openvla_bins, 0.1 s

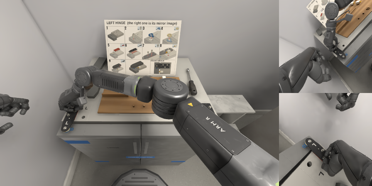R -310 84 538, -10 67 74, -97 8 -21, 0, tips 17 35 106, 19 55 108, 7 44 66, -10 42 59, -21 40 54. L -393 88 366, 0 65 76, -26 73 -63, 17, tips 17 -24 107, 17 -70 108, 6 -43 74, -10 -40 66, -21 -39 59. Base. Head 0 43. Camera 468, 0 -65 -76

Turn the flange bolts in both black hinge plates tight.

128 128 128 128 137 138 1 128 128 128 128 128 128 128 128 128 128 128 128 128 128 128 128 128 128 128 128 128 46 128 128 128 128 128 128 128 128 128 128 128 128 128 128 128 128 128 128 128 128
